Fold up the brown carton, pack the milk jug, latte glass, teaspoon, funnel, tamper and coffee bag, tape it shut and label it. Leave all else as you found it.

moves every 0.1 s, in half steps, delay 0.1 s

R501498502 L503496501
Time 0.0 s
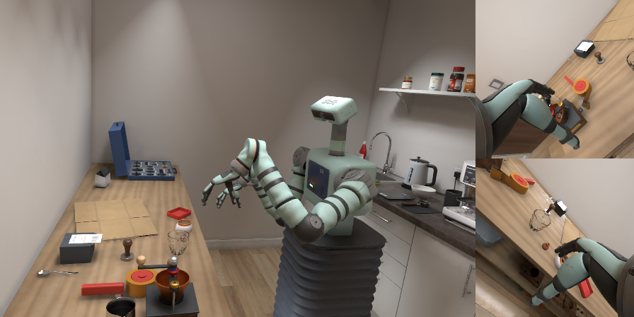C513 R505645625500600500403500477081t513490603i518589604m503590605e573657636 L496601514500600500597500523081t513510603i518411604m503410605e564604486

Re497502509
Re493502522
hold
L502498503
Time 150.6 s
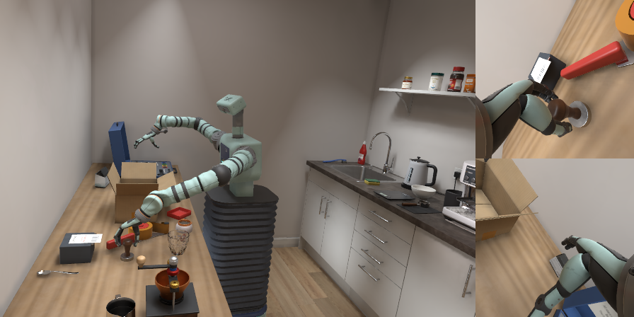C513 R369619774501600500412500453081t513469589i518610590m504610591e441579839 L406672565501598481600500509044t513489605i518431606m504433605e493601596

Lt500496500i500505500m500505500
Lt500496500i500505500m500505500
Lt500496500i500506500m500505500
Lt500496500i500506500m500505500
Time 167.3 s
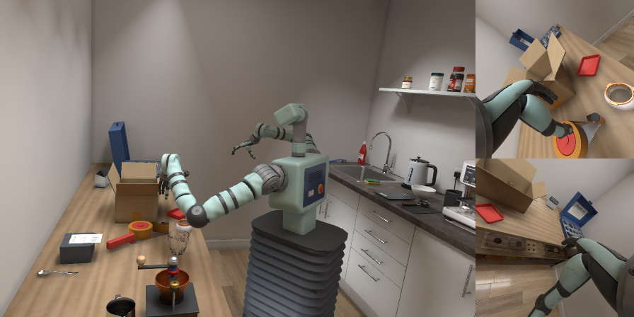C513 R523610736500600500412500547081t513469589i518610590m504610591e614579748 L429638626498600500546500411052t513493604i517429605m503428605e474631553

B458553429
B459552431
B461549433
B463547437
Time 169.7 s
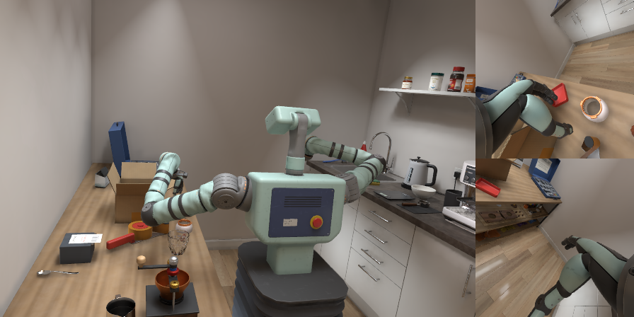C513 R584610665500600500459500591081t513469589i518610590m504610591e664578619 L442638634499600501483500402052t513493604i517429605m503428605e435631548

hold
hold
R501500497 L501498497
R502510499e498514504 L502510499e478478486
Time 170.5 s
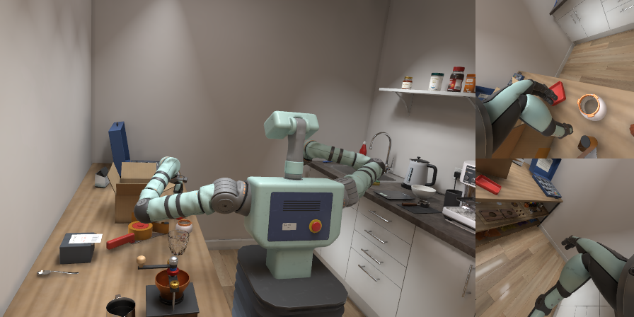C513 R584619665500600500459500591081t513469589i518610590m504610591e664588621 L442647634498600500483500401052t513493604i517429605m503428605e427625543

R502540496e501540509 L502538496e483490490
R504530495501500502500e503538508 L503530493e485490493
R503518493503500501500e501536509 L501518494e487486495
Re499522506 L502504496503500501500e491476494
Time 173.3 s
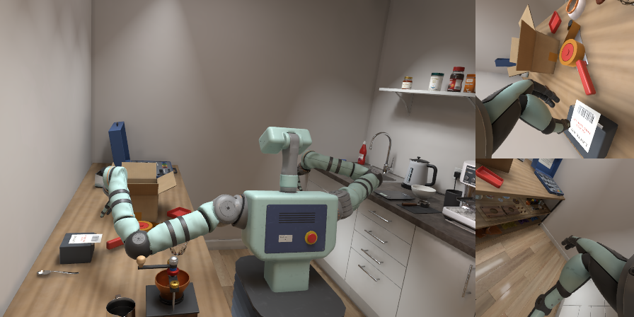C513 R584628665500600500459500591081t513469589i518610590m504610591e664597623 L380642560457590488504488401036t513485604i518436606m503436605e438639497

L433514417507484500500
L435522419507484500500
L436532420506484498500
L440544427507486495500e498520518
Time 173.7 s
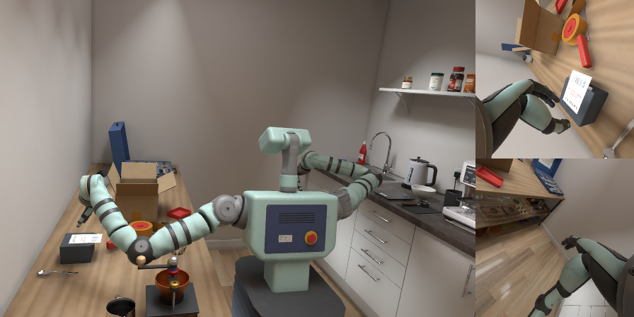C513 R584628665500600500459500591081t513469589i518610590m504610591e664597623 L365647542459591489514494401036t513485604i518436606m503436605e439642497

L446558435508486494500
L457566447505488494500
L470566460504492495500
L481552472502494496500
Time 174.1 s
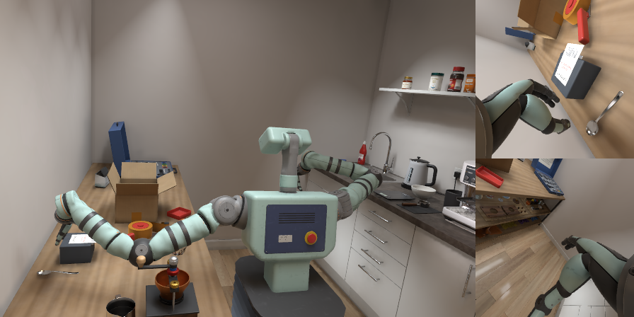C513 R584628665500600500459500591081t513469589i518610590m504610591e664597623 L354660529465593491523499403036t513485604i518436606m503436605e438645501

L486534480502496496500
L495516489
L499504496500498500500
hold
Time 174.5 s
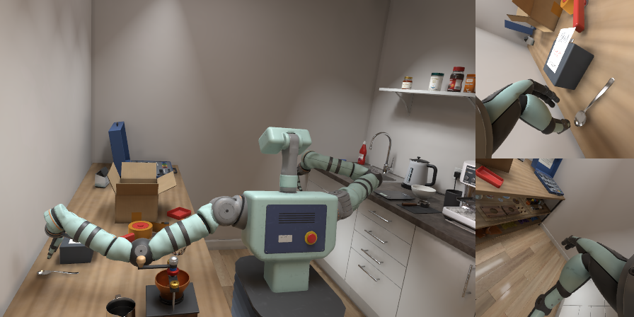C513 R584628665500600500459500591081t513469589i518610590m504610591e665597623 L351667526467594491525500403036t513485604i518436606m503436605e437646502

hold
L502528499501500494500
L501558497504500488500
L499562496504500485500
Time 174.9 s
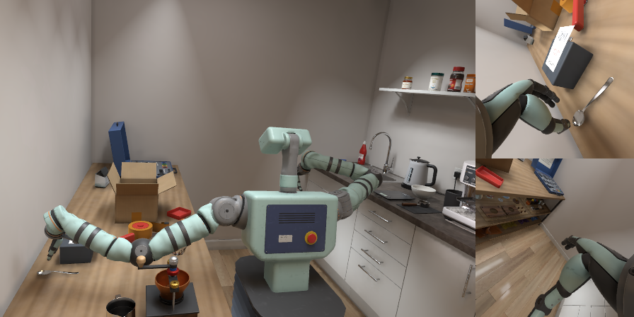C513 R584628665500600500459500591081t513469589i518610590m504610591e664597623 L351672526470595492525500403036t513485604i518436606m503436605e437647504

L501556497503500486500
L502544499502500492500
L502532499
L502516499
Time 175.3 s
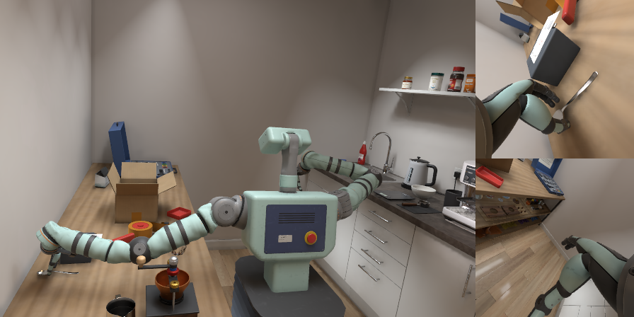C513 R584628665500600500459500591081t513469589i518610590m504610591e665597623 L351684526479597494525500403036t513485604i518436606m503436605e435647508

hold
hold
hold
Lt500495500i500505500m500505500
Li500505500
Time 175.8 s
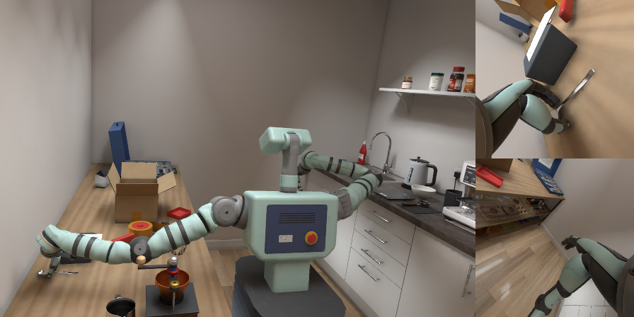C513 R584628665500600500459500591081t513469589i518610590m504610591e664597623 L351685526478597495525500403035t513485604i518437605m503437605e435647508

L502502496i500505500m500505500
Lt500496500i500506500m500506500
Lt500496500i500507500m500505500
Lt500496500m500506500
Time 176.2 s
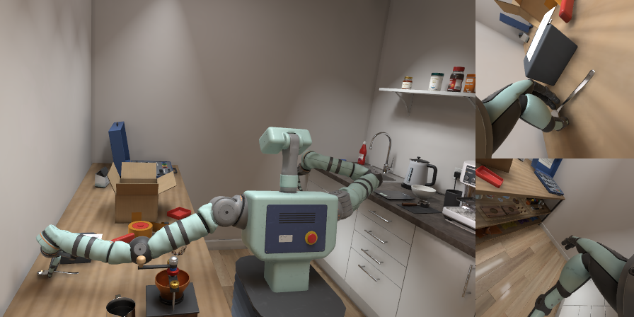C513 R584628665500600500459500591081t513469589i518610590m504610591e664597623 L351685526478597495525500403025t513480604i517439606m503444606e435647508

Lt500496500i500508499m500506500
Lt500496500i500509499m500506500
Lt500496500m500506500
Lt500496500i500507500m500506500
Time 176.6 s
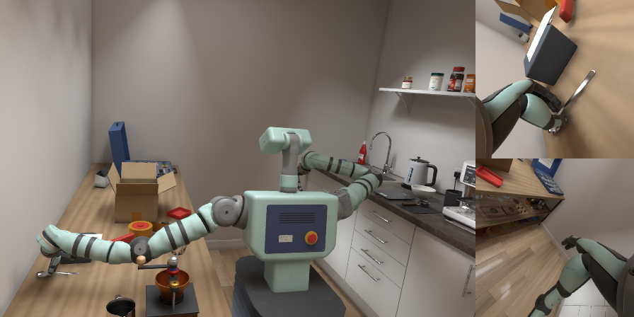C513 R584628665500600500459500591081t513469589i518610590m504610591e664597623 L351685526478597495525500403014t513475605i517446606m503451606e435647508

Lt499495500i501507500m500506500
Lt499495500i501508499m500505499
Lt500495500i500510499
Lt500495500
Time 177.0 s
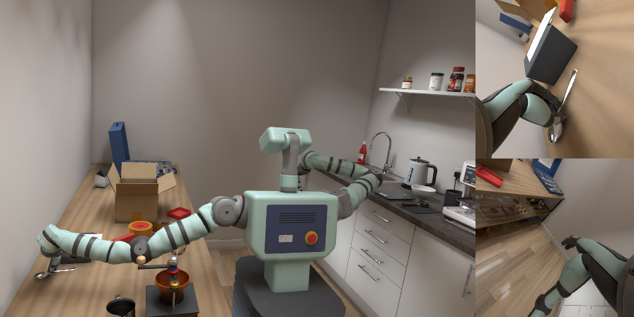C513 R584628665500600500459500591081t513469589i518610590m504610591e664597623 L351685526478597495525500403004t513470605i518451606m503457606e435647508

Lt500496499i500505498m500502499
Lt501492497i500506497m500504498
Lt501488495i499507496m500505497
Li499504497m501504498
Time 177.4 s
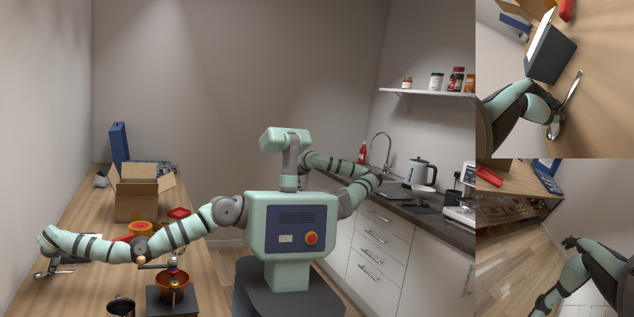C513 R584628665500600500459500591081t513469589i518610590m504610591e664597623 L351685526478597495525500403000t513469605i518456606m503458605e435647508

Lt501490497i500506497m501505499
Li500506498
L503486498
L506464501
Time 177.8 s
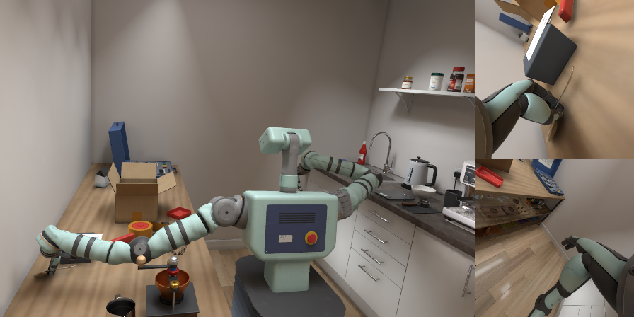C513 R584628665500600500459500591081t513469589i518610590m504610591e664597623 L351685526478597494525500403000t513464603i518457605m504461605e435647508

L510440508500502500500t501494498
L520426518501506497500t500497499i500503499m500501499
L530418530501510494500
L537412540501512494500i499504498
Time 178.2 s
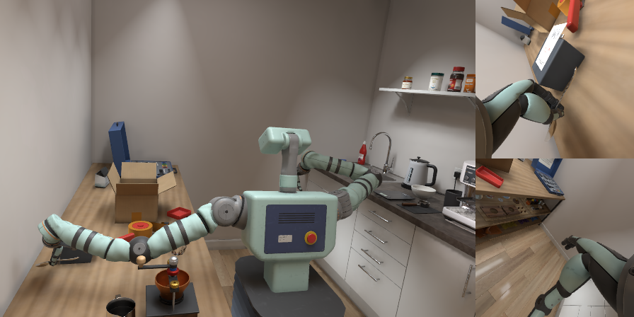C513 R584628665500600500459500591081t513469589i518610590m504610591e665597623 L354672529480598495522499402000t513465604i518457605m504461605e435644505

L543416546501512494500t501495498i499505498m500500499
L551424553500512493500t501494498i499505498m500501499e495482493
L556436561500512493500t501492497i499506498
L561450567502514492500t501492497i499507497
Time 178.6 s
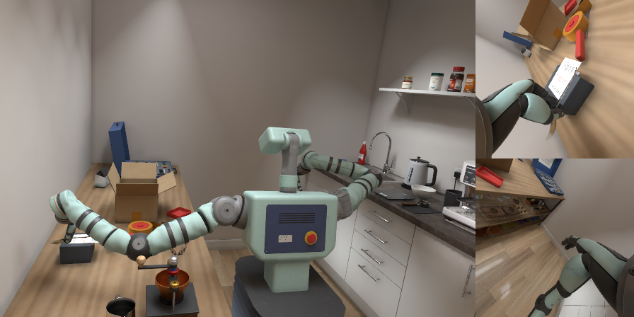C513 R584628665500600500459500591081t513469589i518610590m504610591e664597623 L362657539483598496514498401000t513465604i518457605m504460605e435641503

L566460571502514492500m500504499
L570466573503512493500
L571470575503512493500
L569470576502514492500t501492497
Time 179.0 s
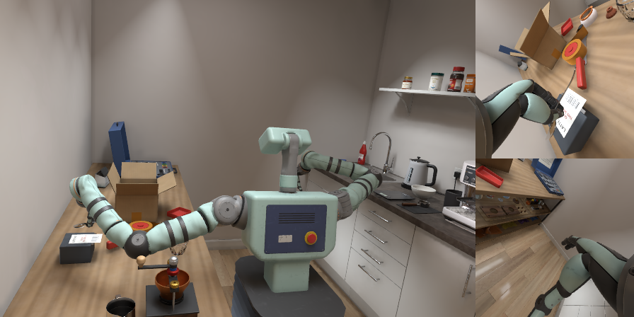C513 R584628665500600500459500591081t513469589i518610590m504610591e664597623 L378648557487599498504498400000t513464603i517458605m504461605e435638501

L570470578502514492500e486484519
L572470577502514492500
L571468575501514494500
L571470575501512494500
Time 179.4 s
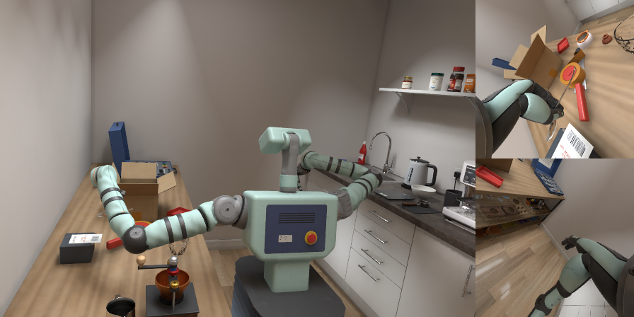C513 R584628665500600500459500591081t513469589i518610590m504610591e664597623 L393642575492600498493498400000t513464603i517458605m504461605e432633505

L569470576502512492500
L569468576502514492500
L571468575503514493500
L569468576503512493500
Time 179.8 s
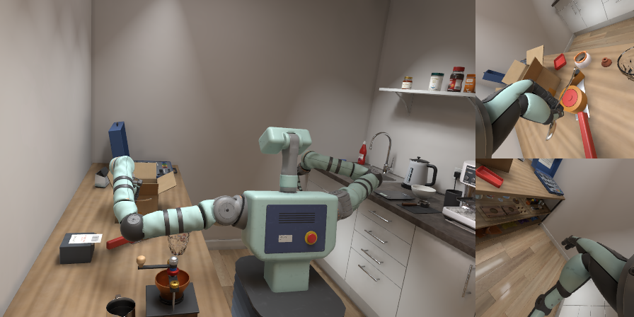C513 R584628665500600500459500591081t513469589i518610590m504610591e664597623 L408636592497600498483498401000t513464603i517458605m504461605e427624512

L554476558503510493500m500501498e487468541
L527486525e495490518
Lm500503498e499500506
Lt501495499i500504499m500502500
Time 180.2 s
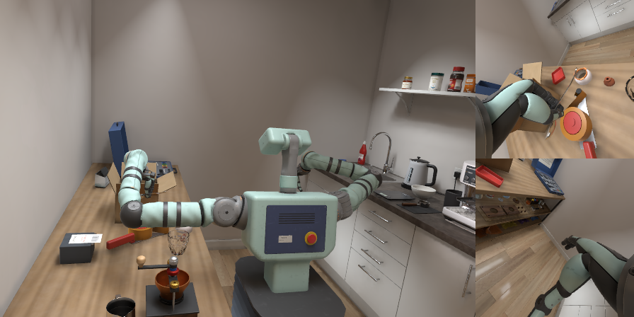C513 R584628665500600500459500591081t513469589i518610590m504610591e665597623 L417632602500600499478499402000t512464603i517458605m504460604e426620517

L501498497t501498499i500502499
Lm500501500
R503492501 L503490501i500503499
R503476498501500502500e499484496 L503476498m500499499e502470496
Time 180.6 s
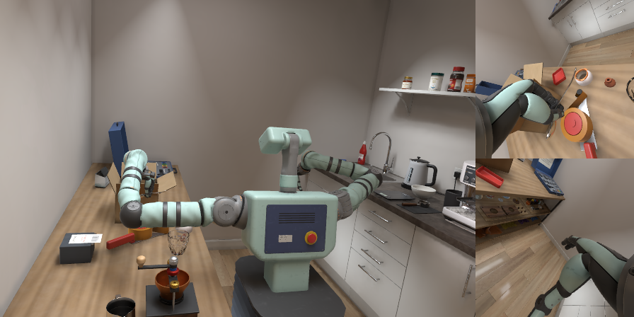C513 R584628665500600500459501591081t513469589i518610590m504610591e664596623 L416632602500600500478500402000t513465604i517457605m504461605e426620517

R503458493503500501500e499464491 L504458495501500502500e503444491
R503446491e497452492 L504446492e502430489
R504446495e495456493 L503444493e501432494
R503454501e495462496 L502454499e501442497
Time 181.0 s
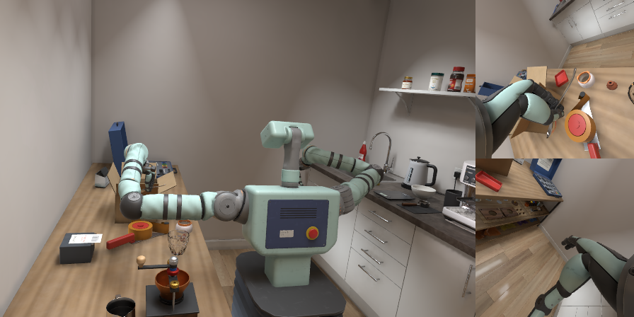C513 R584618664500600501459499591081t513469589i518610590m504610591e664587621 L417622601500600500478500402000t513465603i518457605m504460604e426606515

R499462503e495464496 L499460503e501446497
R501468504e497464495 L501464504e501448497
R501482502498500501500e498472497 L503480501e502460496
R502494499 L503494498500500500500e501484497
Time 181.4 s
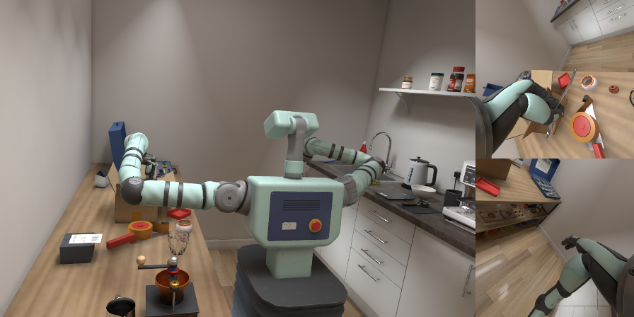C513 R584611665500600501459500591081t513469589i518610590m504610591e664581620 L416615602500600500478500402000t513465603i518457605m504460604e427597514

R503500498
hold
hold
hold
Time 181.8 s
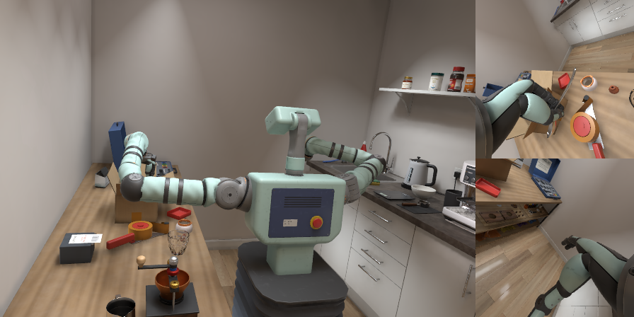C513 R584611665500600500459500591081t513469589i518610590m504610591e664579619 L416615602500600500478500402000t513465603i518457605m504460604e427595514

hold
B503499501
B507497502
B511495504
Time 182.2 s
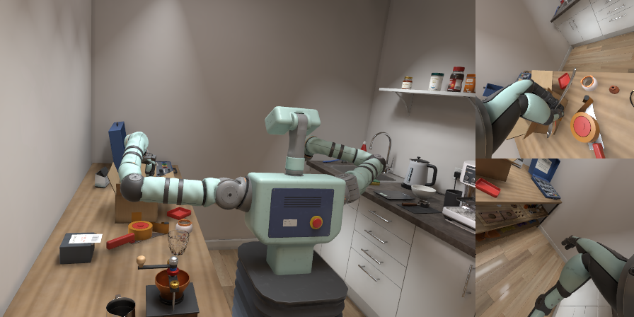C513 R584610665500600500458500591081t513469589i518610590m504610591e664579621 L416615602500600500478500402000t513465603i518457605m504460604e427595515

L503496505 B515494505
B519493506
B523492507
B527490509
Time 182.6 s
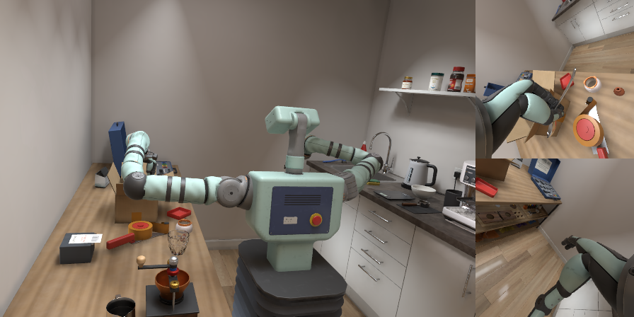C513 R583611674500600500457500590081t513469589i518610590m504610591e663579632 L416615608500600500480500402000t513465603i518457605m504460604e428595521

B530489510
R503498501 B533487511
B537486512
B540485513
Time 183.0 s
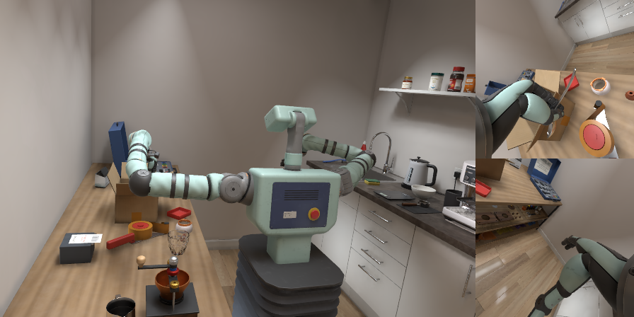C513 R579611689500600500454500589081t513469589i518610590m504610591e661579651 L415615618500600500483500401000t513465603i518457605m504460604e430595533

B543484514
B546483515
B549482516
B552481517
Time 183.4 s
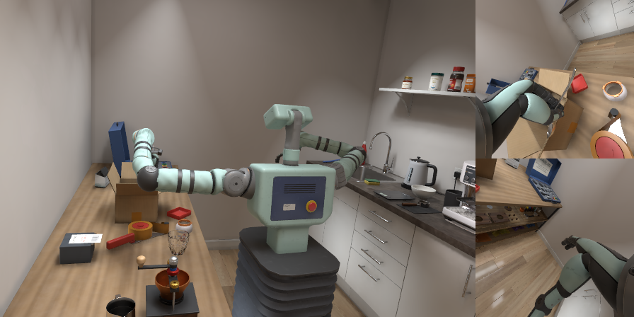C513 R574611711500600500450500587081t513469589i518610590m504610591e658579678 L414615633500600500487500401000t513465603i518457605m504460604e433595548

B554480518
B556479518
B559478519
B561478520
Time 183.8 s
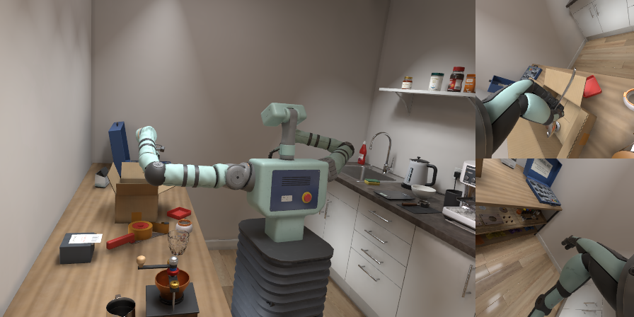C513 R567611738500600500445500584081t513469589i518610590m504610591e652579710 L411615650500600500493500400000t513465603i518457605m504460604e435595568

B563477521
B564476521
B565476521
B566476522
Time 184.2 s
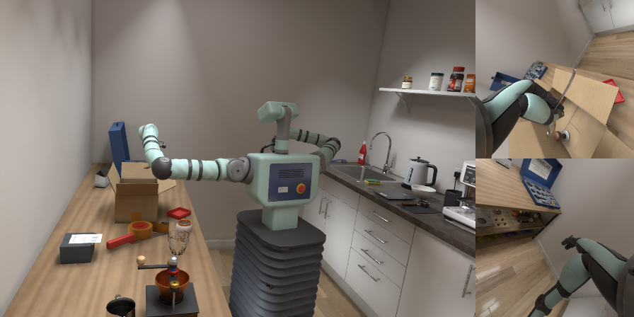C513 R556611768500600500440500580081t513469589i518610590m504610591e643579746 L406615671500600500500500400000t513465603i518457605m504460604e435595590

B568475522
B568475522
B569475522
B569475523
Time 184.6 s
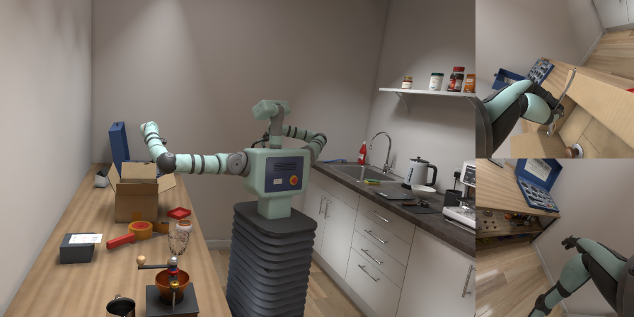C513 R545611796500600500435500576081t513469589i518610590m504610591e634579774 L401615689500600500506500400000t513465603i518457605m504460604e435595607

B569475523
B569475522
B569475522
B567475522
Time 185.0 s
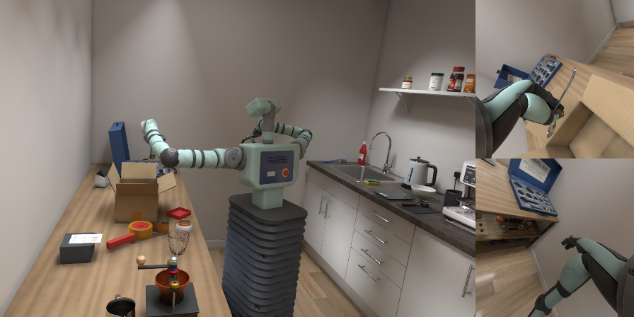C513 R529611827500600500430500571081t513469589i518610590m504610591e620579812 L393615711500600500513500401000t513465603i518457605m504460604e433595631

B566476522
B566476521
B564476521
B563477521
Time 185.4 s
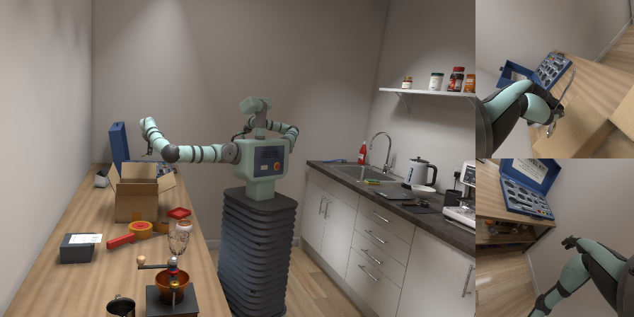C513 R510611860500600500425500566081t513469589i518610590m504610591e599579855 L383615733500600500520500402000t513465603i518457605m504460604e428595660

B561478520
B559478519
B557479519
B555480518
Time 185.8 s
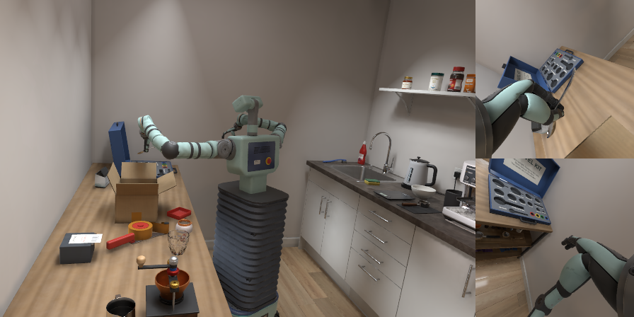C513 R492611885500600500421500561081t513469589i518610590m504610591e582579885 L374615751500600500526500404000t513465603i518457605m504460604e424595680

B552481517
B550482516
B547482515
B543483514
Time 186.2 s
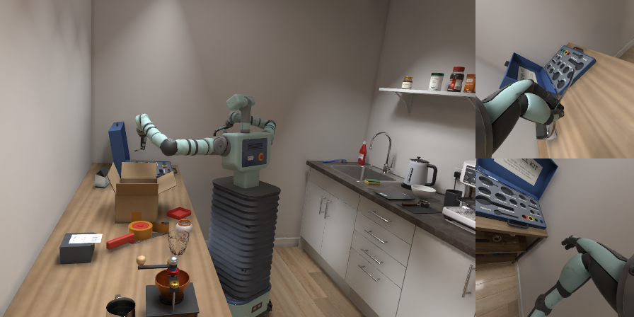C513 R476611905500600500418500557081t513469589i518610590m504610591e566579910 L365615765500600500531500405000t513465603i518457605m504460604e419595696

B541485514
B538486512
B534487511
B530489510
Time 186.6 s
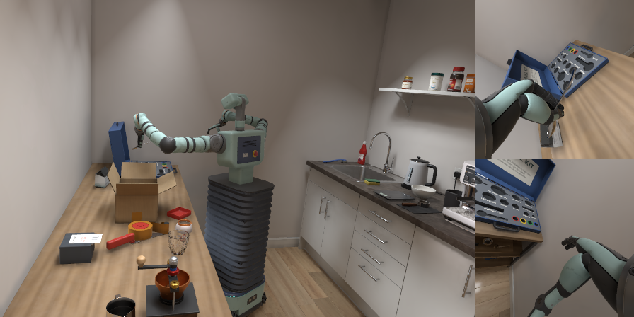C513 R463611920500600500415500553081t513469589i518610590m504610591e553579928 L357615776500600500535500406000t513465603i518457605m504460604e414595709

B527490509
B523491508
B519493507
B516494505
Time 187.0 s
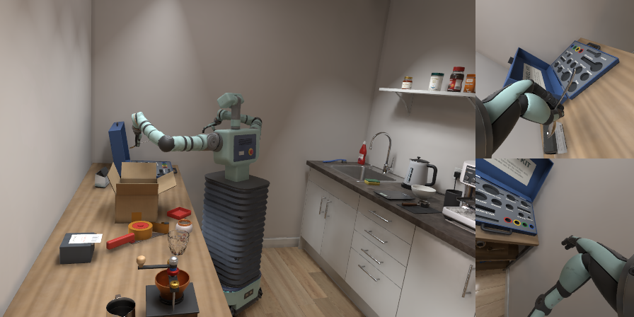C513 R455611929500600500414500551081t513469589i518610590m504610591e547579937 L353615782500600500537500407000t513465603i518457605m504460604e412595715

B512495503
B508497502
B504499502
hold
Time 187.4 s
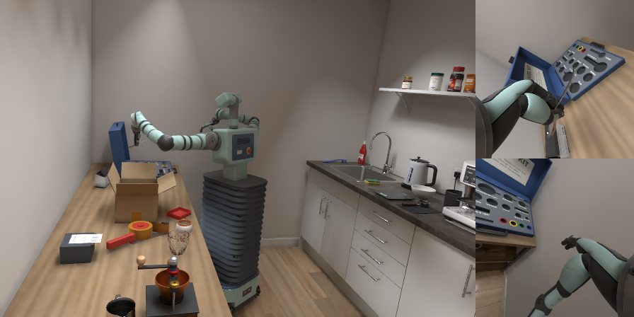C513 R450611934500600500414500550081t513469589i518610590m504610591e542579942 L350615785500600500539500408000t513465603i518457605m504460604e410595719

hold
hold
hold
hold
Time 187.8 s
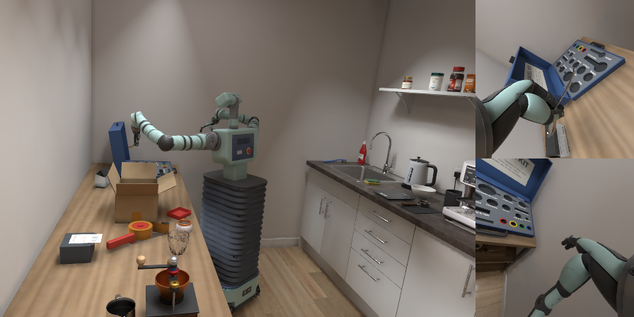C513 R450610933500600500413500550081t513469589i518610590m504610591e542579943 L350615785500600500539500408000t513465603i518457605m504460604e410595719

hold
hold
hold
L514492471501486504500
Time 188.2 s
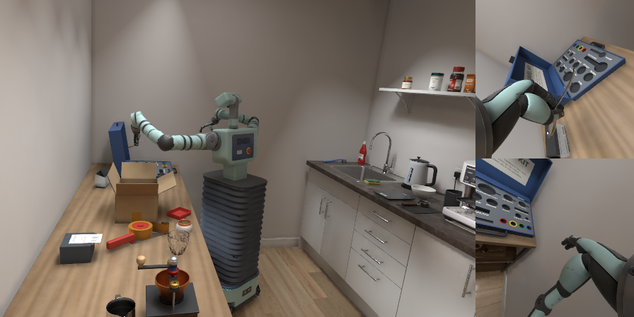C513 R450611933500600500413500550081t513469589i518610590m504610591e542579943 L350615785500600500539500408000t513465603i518457605m504460604e410595719

L523486445500470507500
L528484435498466511500t500496499
L530484434497468517500i500505498m500501500
L529486432495472521500t501494499
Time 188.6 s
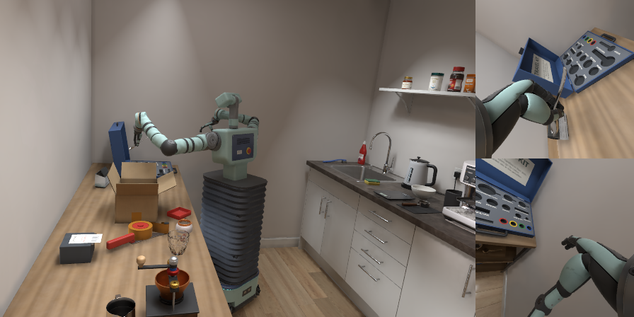C513 R450611933500600500413500550081t513469589i518610590m504610591e542579943 L355613774493600499557503418000t513465603i518457605m504459604e420605712

L530486431493476525500t501493498i499506498m500502499
L532484430490482528500i499506498
L532484430489486530500t501492497i499507497m500502499
L532486427487492531500
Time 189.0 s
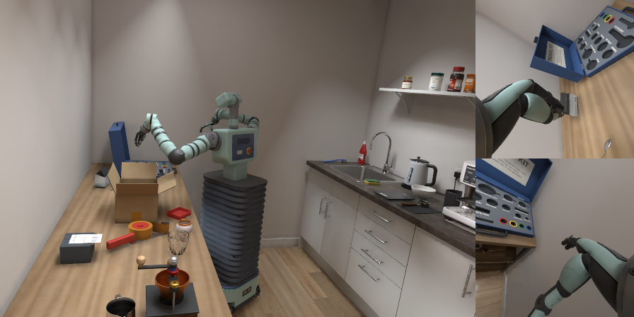C513 R450611933500600500413500550081t513469589i518610590m504610591e541579943 L360610758474596491568512428000t512464604i518457606m503460604e432616707

L532486427485498532500e549564500
L532486427484506530500e543568509
L531488425483512529500t501496498i500505498m500501499
L531490425483518524500t501499500i500502499m501500500
